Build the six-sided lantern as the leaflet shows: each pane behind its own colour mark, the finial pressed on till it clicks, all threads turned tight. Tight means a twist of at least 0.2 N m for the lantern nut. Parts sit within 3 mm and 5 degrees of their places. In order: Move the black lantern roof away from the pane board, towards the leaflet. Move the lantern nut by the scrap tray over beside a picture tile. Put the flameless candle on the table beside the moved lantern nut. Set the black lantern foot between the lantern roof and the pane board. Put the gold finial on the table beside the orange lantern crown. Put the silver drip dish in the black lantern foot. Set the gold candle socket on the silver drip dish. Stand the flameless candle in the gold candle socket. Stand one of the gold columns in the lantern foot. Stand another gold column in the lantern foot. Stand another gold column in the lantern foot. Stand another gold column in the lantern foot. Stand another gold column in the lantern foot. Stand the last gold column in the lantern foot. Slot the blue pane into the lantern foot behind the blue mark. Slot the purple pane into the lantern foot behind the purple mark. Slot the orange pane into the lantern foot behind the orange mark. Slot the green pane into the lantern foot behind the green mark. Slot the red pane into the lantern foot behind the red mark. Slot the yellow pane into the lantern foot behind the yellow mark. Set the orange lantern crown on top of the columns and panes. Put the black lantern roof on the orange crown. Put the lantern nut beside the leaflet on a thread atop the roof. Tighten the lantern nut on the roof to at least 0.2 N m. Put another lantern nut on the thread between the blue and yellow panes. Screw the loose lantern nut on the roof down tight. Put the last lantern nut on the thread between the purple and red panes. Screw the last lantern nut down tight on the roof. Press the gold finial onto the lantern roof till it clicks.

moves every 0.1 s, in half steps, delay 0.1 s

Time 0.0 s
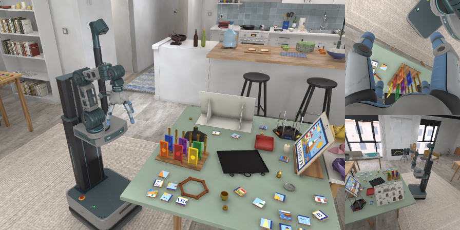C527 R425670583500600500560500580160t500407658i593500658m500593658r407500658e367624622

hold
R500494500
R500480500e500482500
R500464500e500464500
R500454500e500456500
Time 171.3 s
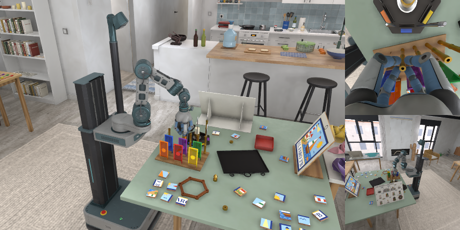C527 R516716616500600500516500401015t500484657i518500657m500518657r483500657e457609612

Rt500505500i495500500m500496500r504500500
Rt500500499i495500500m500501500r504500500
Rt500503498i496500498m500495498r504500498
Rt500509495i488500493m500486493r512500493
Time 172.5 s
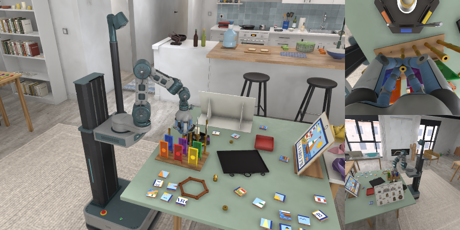C527 R516711616501600500516500401008t500488657i514500657m500515657r486500657e454609612

R508410514
R514404525
R519406534
R525410541
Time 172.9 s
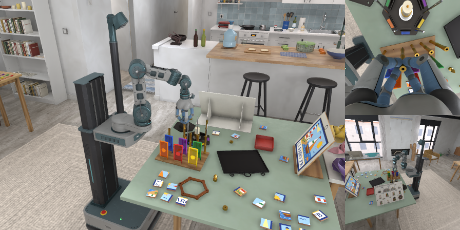C527 R519691621501600500516500401008t500488657i514500657m500515657r486500657e448609614

R529416548
R535426561
R540440571
R545462580
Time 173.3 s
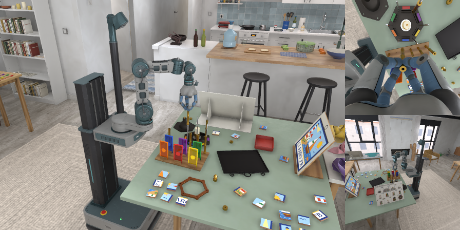C527 R526675633500600500516500401008t500488657i514500657m500515657r486500657e455609619

R549482586
R552498589
R551506587
R546510582
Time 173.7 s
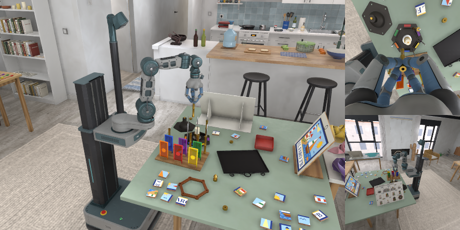C527 R537674652500600500516500401008t500488657i514500657m500515657r486500657e468610629

R541512573
R530516552
R517518530t500513493
R505512511
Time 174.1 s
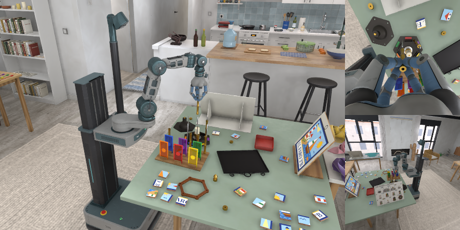C527 R543677664500600500516500401008t500488657i514500657m500515657r486500657e476612637

hold
R500498500
R500498500
R500500500
R500504500
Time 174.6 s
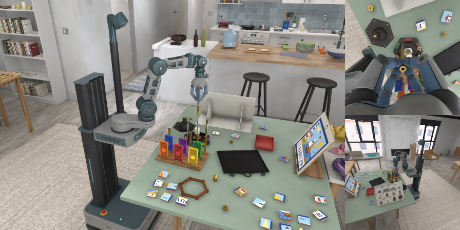C527 R543678664500600500516500401008t500488657i514500657m500515657r486500657e476612637

R500508500499500498500
R500510500
R498510501
R500510500
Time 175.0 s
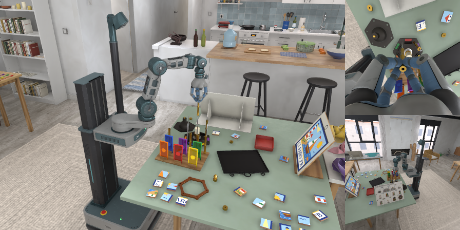C527 R543679664501600500516500401008t500488657i514500657m500515657r486500657e476612637

R500510500e505502494
R500510500
R500508500
hold
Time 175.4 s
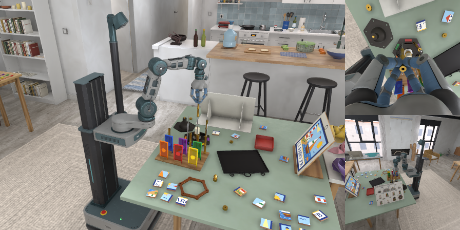C527 R544682664501600500516500401008t500488657i514500657m500515657r486500657e476613636

hold
hold
R499524498
R499552498
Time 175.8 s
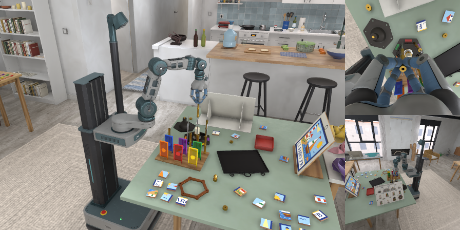C527 R544683664501600500516500401008t500488657i514500657m500515657r486500657e477613636

R500578500
R500594500
R500600500
R500596500
